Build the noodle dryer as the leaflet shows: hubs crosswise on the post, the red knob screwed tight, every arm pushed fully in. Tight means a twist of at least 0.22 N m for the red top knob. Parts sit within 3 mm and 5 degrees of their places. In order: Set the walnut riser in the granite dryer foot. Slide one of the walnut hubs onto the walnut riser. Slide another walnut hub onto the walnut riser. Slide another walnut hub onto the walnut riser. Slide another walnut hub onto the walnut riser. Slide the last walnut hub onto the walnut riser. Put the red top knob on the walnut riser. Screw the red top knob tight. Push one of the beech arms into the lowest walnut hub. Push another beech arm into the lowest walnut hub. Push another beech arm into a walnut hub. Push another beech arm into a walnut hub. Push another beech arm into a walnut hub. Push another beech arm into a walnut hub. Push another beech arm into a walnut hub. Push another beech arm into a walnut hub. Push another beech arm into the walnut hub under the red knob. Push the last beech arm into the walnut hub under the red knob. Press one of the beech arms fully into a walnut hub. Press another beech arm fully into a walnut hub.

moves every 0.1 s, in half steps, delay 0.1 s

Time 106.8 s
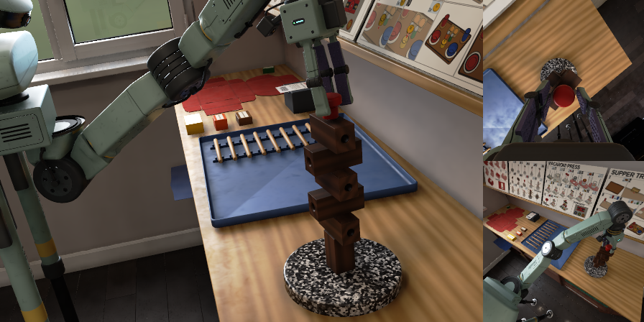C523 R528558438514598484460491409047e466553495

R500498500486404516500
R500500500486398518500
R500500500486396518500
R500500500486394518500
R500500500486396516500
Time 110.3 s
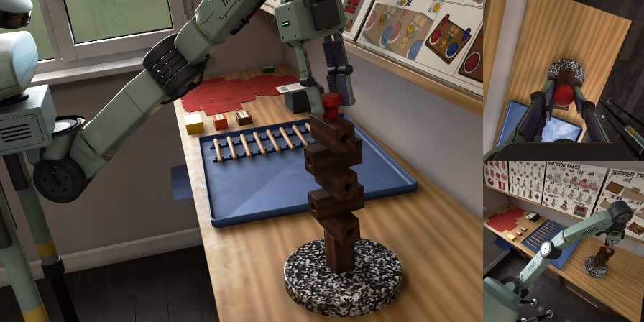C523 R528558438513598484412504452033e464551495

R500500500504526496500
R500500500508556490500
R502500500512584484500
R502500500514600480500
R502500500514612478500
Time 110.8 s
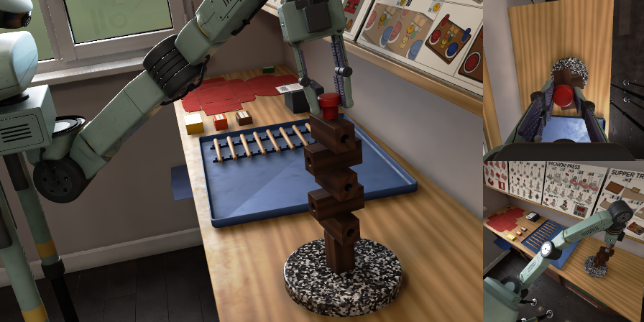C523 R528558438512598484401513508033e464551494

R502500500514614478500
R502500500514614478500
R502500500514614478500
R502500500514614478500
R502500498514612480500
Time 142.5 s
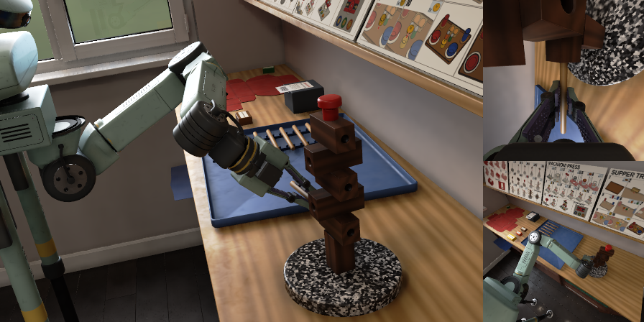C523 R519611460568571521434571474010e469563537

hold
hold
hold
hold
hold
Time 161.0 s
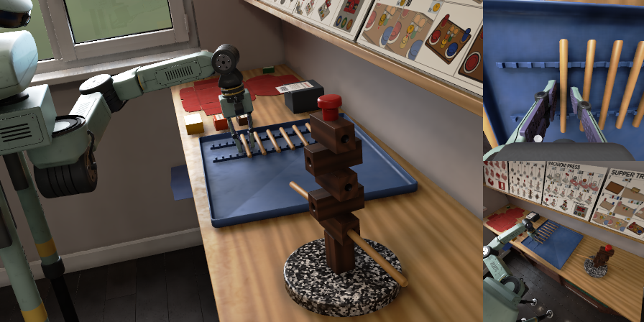C523 R488633596508600502599492513023e393587599

hold
hold
hold
hold
hold
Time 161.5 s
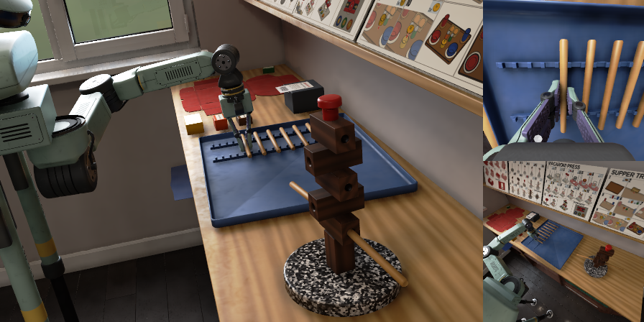C523 R488633596508600502599492513011e393587599

hold
hold
hold
R500486500
R500474496
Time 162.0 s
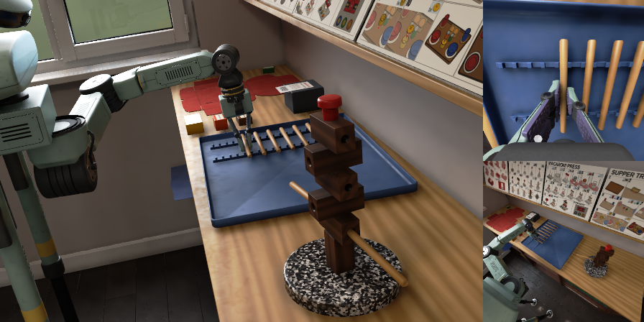C523 R488632596508600501599492513010e393586599

R500466480500502498500
R502464460500506498500
R503462430500514500500
R503462402498522498500
R501466384498526498500
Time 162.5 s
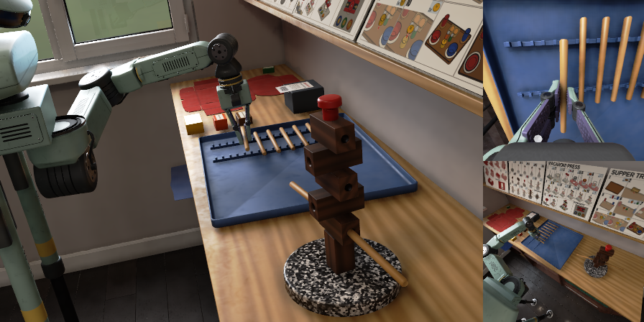C523 R488623581510600501599490503010e396581598

R501468374498530496500
R503472372498532496500
R503474370496532496500
R501478370496532496500
R501480372496534496500
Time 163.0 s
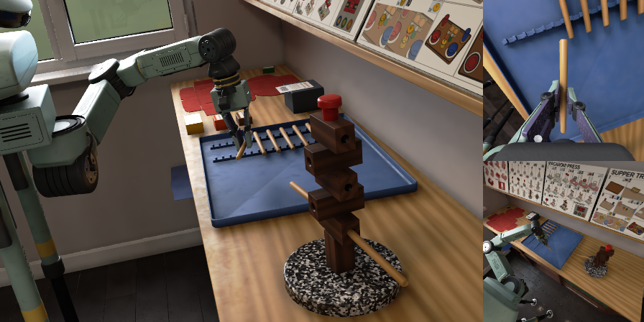C523 R489615546513599496596486475010e407577595

R501480370494534496500
R501480370494532494500
R499482368494532494500e570478469
R499482372494532494500
R499482370494534494500
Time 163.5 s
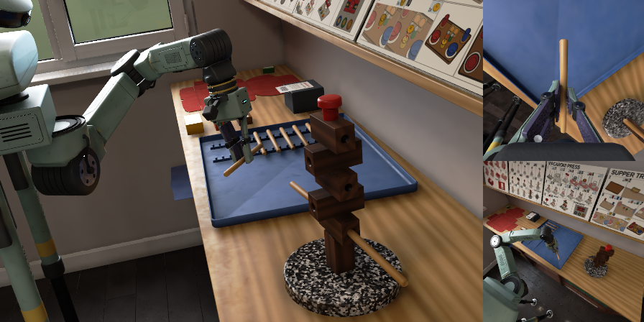C523 R489610511516598489583480448010e426571588

R499484370494534494500
R499484370492532494500e598514443
R499484372492530494500e597518437
R501484368492532494500
R501484370492530494500
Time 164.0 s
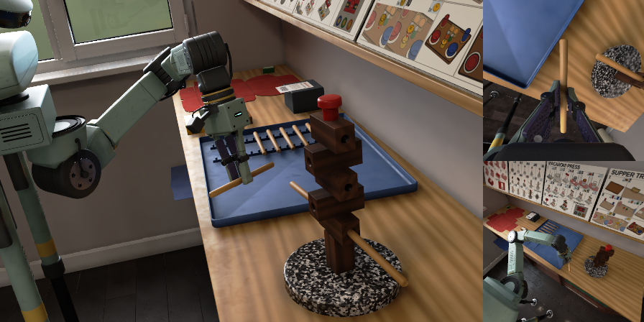C523 R489606476516596479562474427010e450570571

R501484368492530492500
R503486372492528492500e575516411
R505484368490528494500e575524399
R509486372490526494500e557512400
R513488388492522494500
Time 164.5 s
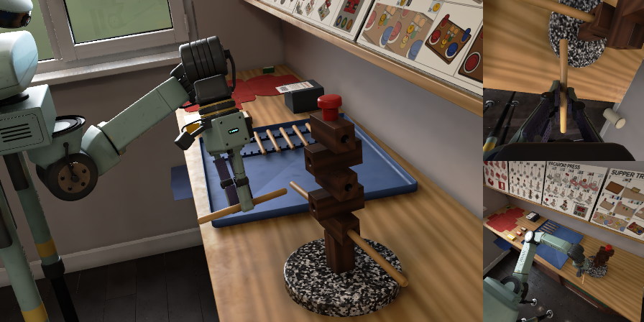C523 R490601440514594468539465415010e469571545

R519490412494516494500
R520492444496510496500
R520496472
R514498490
R506500496498500500500
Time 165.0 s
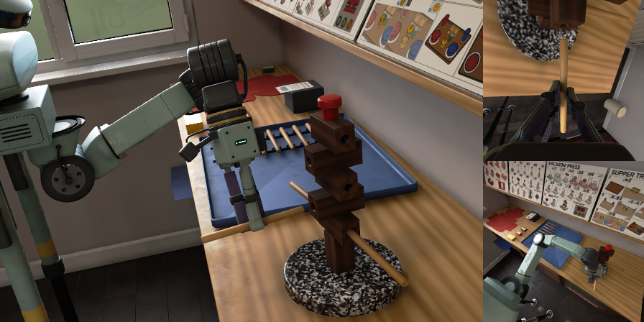C523 R495600427513593465531462413010e474571533

hold
hold
hold
R504500502
R508500504
R510500504
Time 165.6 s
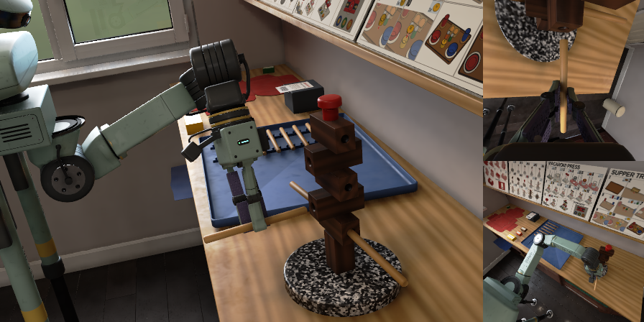C523 R496600427513592464531462413010e474572533

R510500504
R512500504500500498500
R512500504
R510500504
R510502504
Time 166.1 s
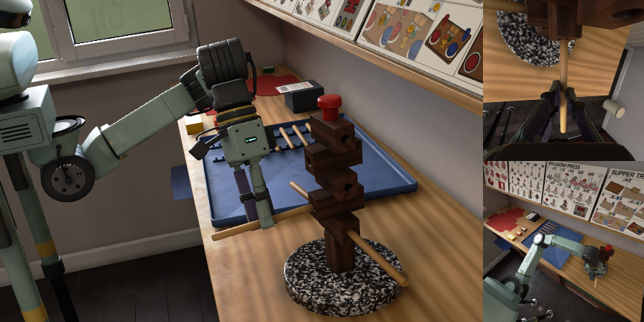C523 R499600428514592464531462413010e474572534

R512502504
R512500504
R512500504
R510500504502500498500
R510500504
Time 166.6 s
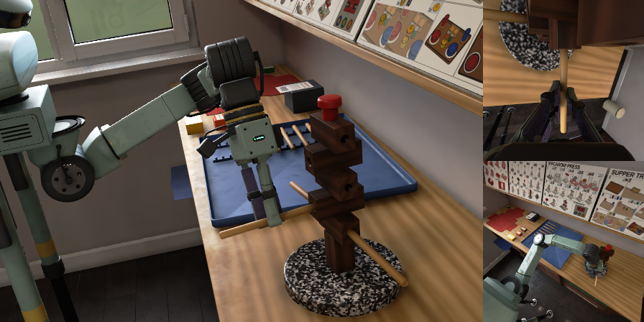C523 R502600429514592465531462413010e474572534

R510500504
R512500504
R512500504
R512500504
R510502504500500498500
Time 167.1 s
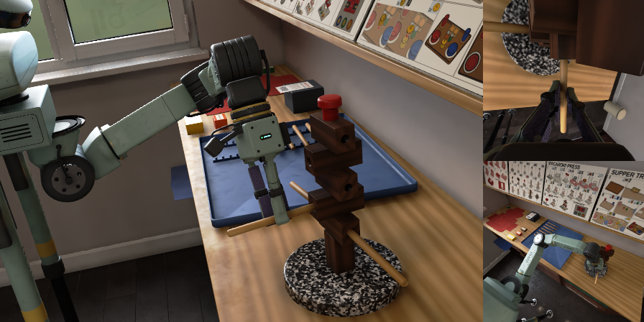C523 R505600430514593465530462413010e474573534

R506502502500500496500
R502502500502500496500
R502502500502500496500
hold
hold
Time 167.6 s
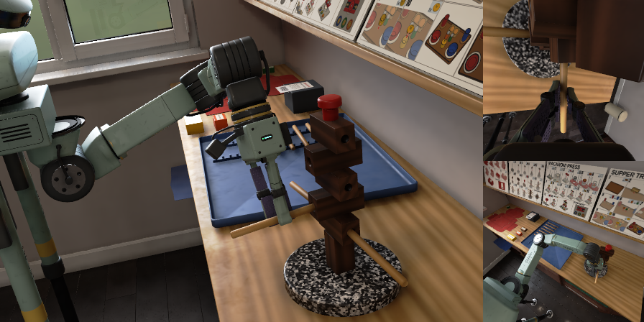C523 R505600430517592466529462412010e474572534

hold
hold
hold
R502500500500500500514
hold
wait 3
